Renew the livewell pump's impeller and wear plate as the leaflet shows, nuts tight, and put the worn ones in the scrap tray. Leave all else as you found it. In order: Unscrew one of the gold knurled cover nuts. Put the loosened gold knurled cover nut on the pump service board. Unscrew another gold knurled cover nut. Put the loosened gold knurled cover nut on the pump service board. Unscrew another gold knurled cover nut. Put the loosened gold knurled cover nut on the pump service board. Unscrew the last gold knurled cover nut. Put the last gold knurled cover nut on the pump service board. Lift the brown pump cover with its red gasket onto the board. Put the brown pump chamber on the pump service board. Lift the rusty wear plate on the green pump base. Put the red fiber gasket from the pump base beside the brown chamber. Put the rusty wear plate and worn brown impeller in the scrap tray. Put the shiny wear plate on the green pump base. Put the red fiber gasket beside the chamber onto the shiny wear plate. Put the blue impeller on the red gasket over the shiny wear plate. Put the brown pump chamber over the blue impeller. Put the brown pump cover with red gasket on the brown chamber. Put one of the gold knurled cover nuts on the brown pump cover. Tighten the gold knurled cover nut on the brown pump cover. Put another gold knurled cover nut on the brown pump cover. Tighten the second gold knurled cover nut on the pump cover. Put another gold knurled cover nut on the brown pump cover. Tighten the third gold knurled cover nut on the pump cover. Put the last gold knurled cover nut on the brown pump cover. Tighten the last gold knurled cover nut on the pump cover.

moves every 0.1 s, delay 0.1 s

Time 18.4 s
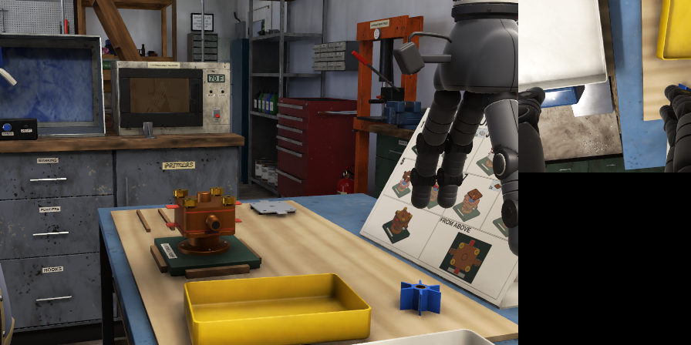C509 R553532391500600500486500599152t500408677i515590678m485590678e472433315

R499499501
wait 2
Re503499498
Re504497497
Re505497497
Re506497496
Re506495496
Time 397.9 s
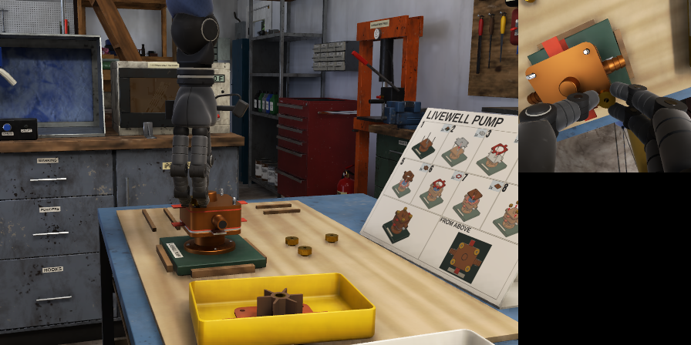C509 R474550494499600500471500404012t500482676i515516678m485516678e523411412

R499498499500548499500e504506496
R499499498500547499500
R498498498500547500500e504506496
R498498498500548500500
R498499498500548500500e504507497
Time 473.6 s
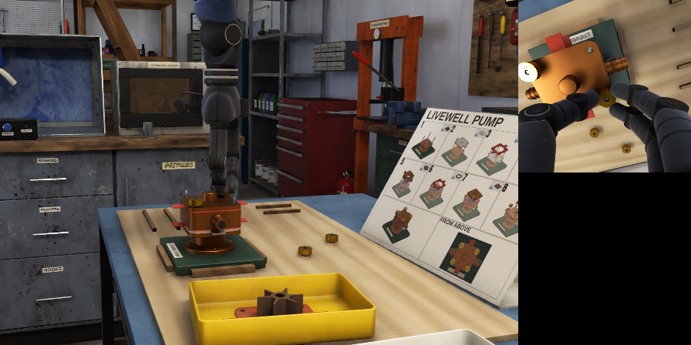C509 R482550517500600500521500598013t500481676i515517677m485517678e528428426

R498499501500523500500t500506498i500497499m500496498
R499500501500508500500t500506498i500497499m500495498
Rm500495499
hold
Rt500505498i500498500m500496499
Rt500502499i500499500m500498499
R499499501500497500500t500499500i500501500m500500499
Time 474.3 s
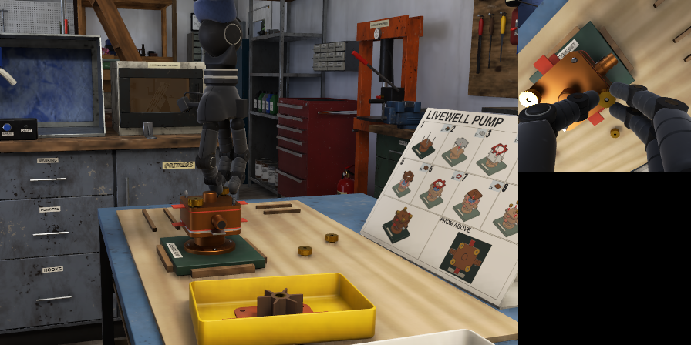C509 R482550518500600500540500592013t500481676i515516677m485518678e529430426

R499500500500480500500t500499500i500502500m500502500e499496499
R499500500500462500500t500498500i500504500m500503500
R499499500500453500500t500497500i500505500m500505500e496491500
R500499500500452500500t500496500
R500499500500451500500t500496500i500504500m500503500e496490500
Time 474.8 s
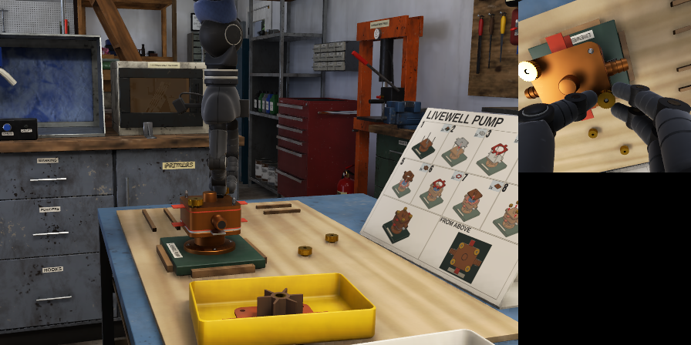C509 R483550518500600500484500599021t500478676i515520677m485521677e527425426

R500499501500452500500i500503501
R500499501500452499500
R499499501500452500500m500501501e495490501
R499498501500452500500
R499498501500452500500e494489501
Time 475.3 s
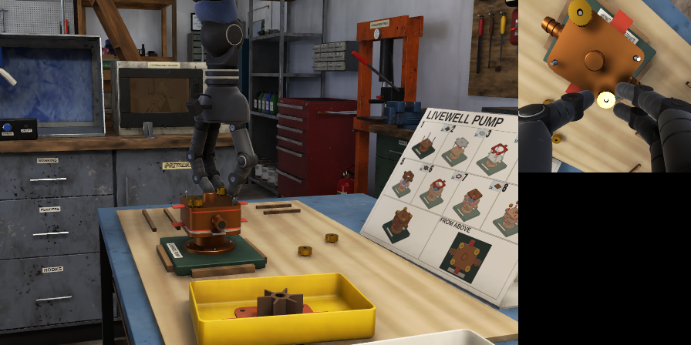C509 R483550518500600500412500548027t500475676i515524678m485524678e524419427

R499499501500462500500
R499499500500482500500
hold
hold
hold
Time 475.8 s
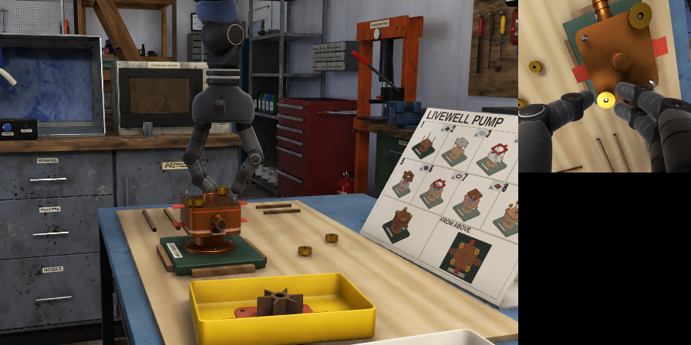C509 R483550518499600500400499506027t500475676i515524678m485524678e523417427

R498499501500500499500t500504500i500495500m500494499
hold
Rt500504500i500495500m500494500
Rt500504500i500495500m500496500
Rt500504500i500496500m500496500
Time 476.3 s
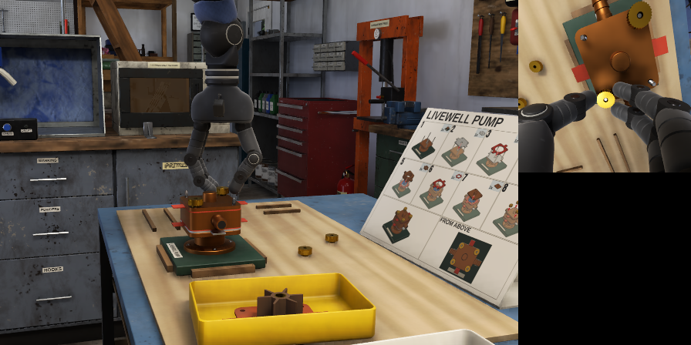C509 R483550518500600500400500506018t500479676i515519678m485518678e522417427

R499499500500503500500t500499500i500501500m500499500
R499499500500520500500t500502499i500499499m500498499
R498499500500538500500t500505498i500497498m500496498e506511498
R498499499500547500500
R498499500500548500500t500506498i500497499m500494498e507513497
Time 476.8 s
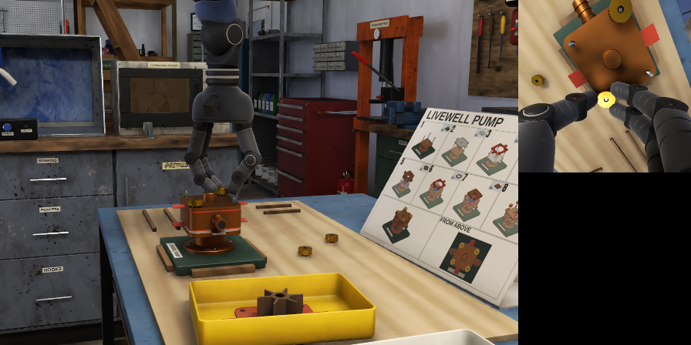C509 R483550518500600500410500543014t500480676i515516677m485518678e524420427

R498499500500548500500t500506498m500493498
R498499500500549500500t500506498i500497500m500493498e506513498
R498500501500549500500
R498499501500548500500e506512498
R498499501500548500500
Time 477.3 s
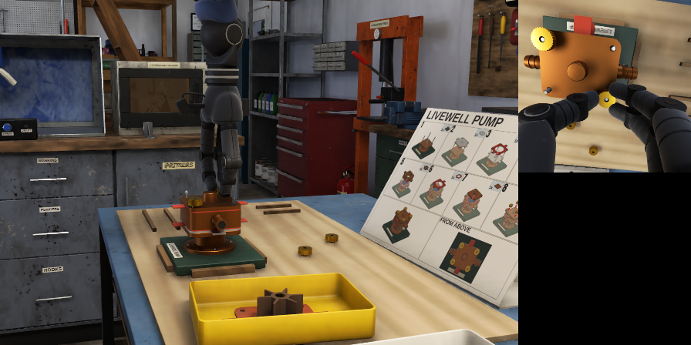C509 R483550518500600500480500598012t500481676i515514677m485517678e527426426

R498500500500548499500e505512499
R498500501500538499500
R498500501500518500500
hold
R499500500
